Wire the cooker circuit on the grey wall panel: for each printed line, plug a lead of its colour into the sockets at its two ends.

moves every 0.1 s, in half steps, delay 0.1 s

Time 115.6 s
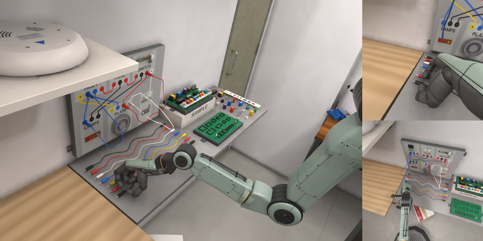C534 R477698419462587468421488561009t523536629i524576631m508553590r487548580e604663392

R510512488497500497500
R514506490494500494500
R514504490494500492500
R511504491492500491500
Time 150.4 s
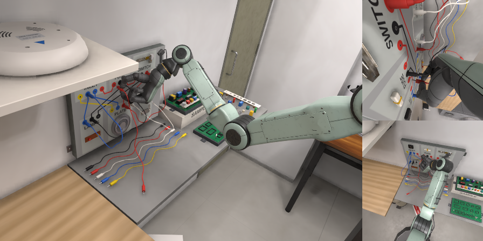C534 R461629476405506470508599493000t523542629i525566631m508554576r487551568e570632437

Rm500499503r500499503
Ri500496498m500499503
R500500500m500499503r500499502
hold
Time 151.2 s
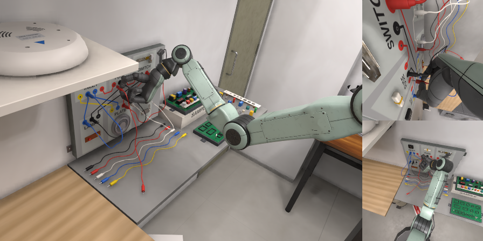C534 R461629477405506470508599494000t522541629i525566631m508553580r487550571e569632438

R492500504
R498498508
R501498509
R502498507
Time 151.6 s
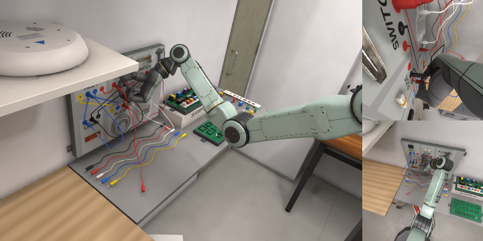C534 R459629478405506470508599494000t522541629i525566631m508553580r487550571e568631438

hold
hold
hold
R497500501i501496498r500500501
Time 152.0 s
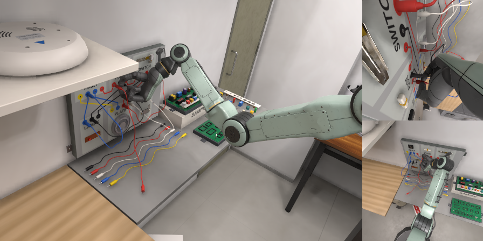C534 R459629479405506470508599494000t522542629i525566631m508553580r487550571e568630439

Rt501506498i501494497m500501499r500501500
R497500503t501508497i502492496m500501498r500501498
Rt501509496m500501497
R497500503t502510496i502490495r500501498
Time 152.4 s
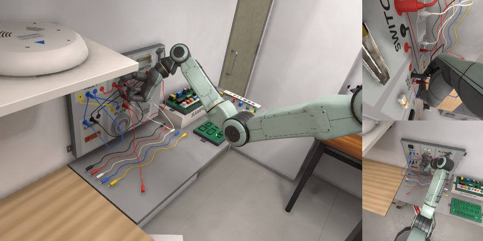C534 R459629479405506470508599494000t522542629i525566631m508554579r487551570e568630439

Rt501510495i501489494m500500498r500501498
R494500505t502510495
R494502505m500500499
R492500506
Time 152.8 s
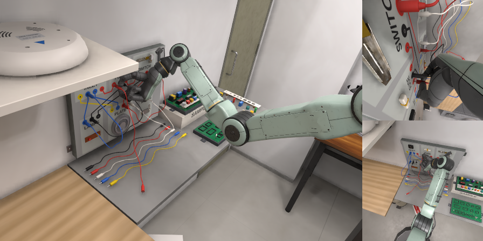C534 R459629479405506470508599494000t521542629i524566632m508554577r487552568e568630439

hold
R492502506
hold
hold
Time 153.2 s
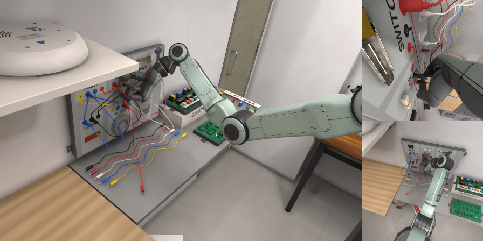C534 R458629480405506470508599494000t521542628i524566632m508554576r487552567e568629440

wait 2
Rt503516492i503483490m500500501r500499501
Rt504524486i505477483
R494502505t505525485i506476482
R494500506i505475482m500500499r500501499
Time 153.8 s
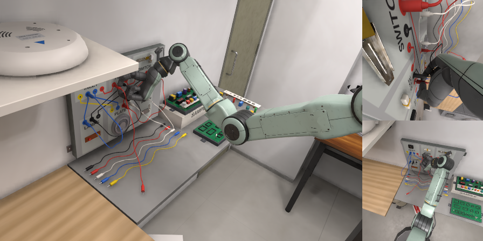C534 R458629480405506470508599494000t521543629i526566632m508554577r487551568e568629440

R492502506
R489502507t505525485
R489502509
R488502511
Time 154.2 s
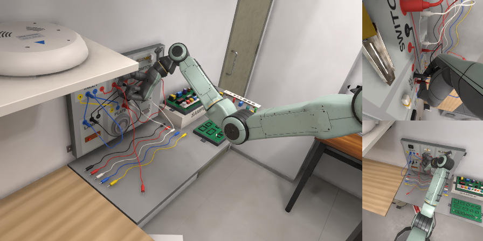C534 R458628480405506470508599494000t520543628i524566632m508554576r487552567e567628440

R486502512
R483502514
R483502514
R483502514
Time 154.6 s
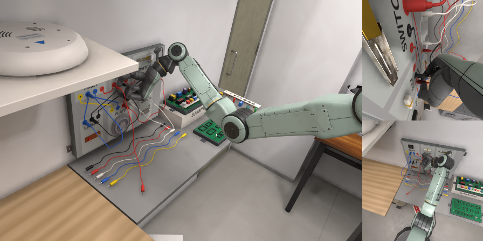C534 R457628481405506470508599494000t518544628i524567632m508554576r487552567e567627440

R486502512
R486502512
R489502509
R494502505
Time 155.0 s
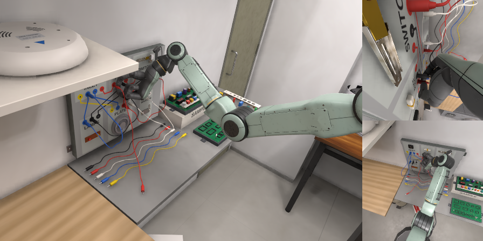C534 R456628481405506470508599493000t518544628i524567632m508554576r487552567e566626441

R497502503
hold
hold
R498502506t507522487i506477483m500500501r500499501
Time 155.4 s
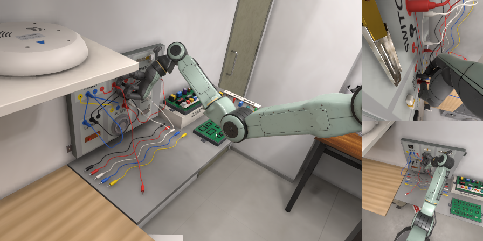C534 R456628481405506470508599494000t519544628i524567632m508554576r487552567e566627441

R504502508t505511494i502489491m500499506r500498505
R522502511t504498500i500504497m499501509r500500508
R543500516t503493501i499510498m499499511r500498510
R577498516508494502500t502492501i499510499m500500509r500498508
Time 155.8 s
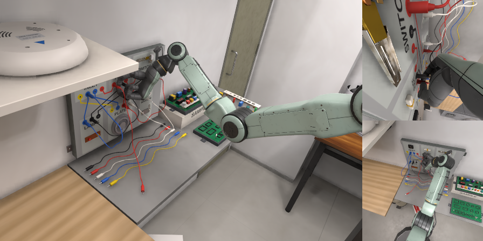C534 R457628482405506470508599494000t521543628i524568631m508553582r487550572e567628441

R595498505520486509500t500494501i499506501m500499506r500498504
R586500481537478516500t500498500
R570504459550470520500m500500499
R560504450556466522500
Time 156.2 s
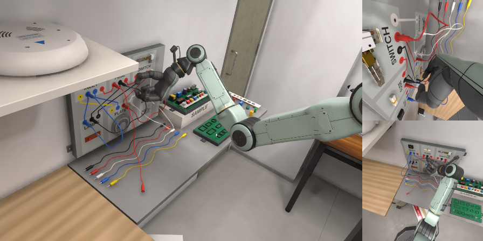C534 R476628483407505463501599510010t522536629i523577631m508552591r487548580e578637439

R560502450557466520500t500501500
R561502452557468518500
R561500452558468516500
R562500450560468517500
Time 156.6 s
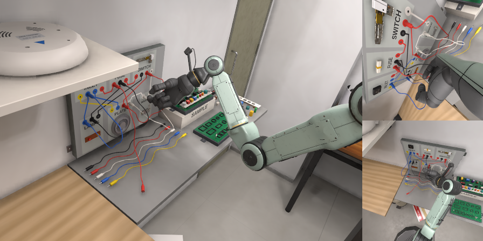C534 R490629471418512444479585549009t522536629i523577631m508553590r487548580e589648430

R558500449560470515500
R556502448559470512500
R549510450558466510500
R525530455551460504500
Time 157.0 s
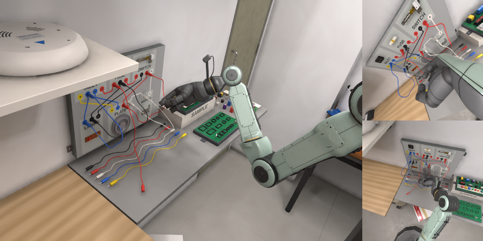C534 R504630460430532436456551574009t522537629i523577631m508553590r487548580e598656420

R496552461545454497500
R473568464539448496500
R464576468535446494500
R464576468533446496500
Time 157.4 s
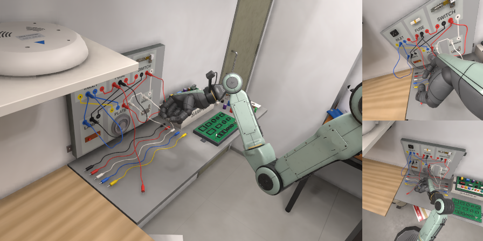C534 R506641450452555431430524568009t522537629i523577631m508553590r487548580e599658416

R465576466532444498500
R465576466531444501500
R465578466530444503500
R465578466529444507500
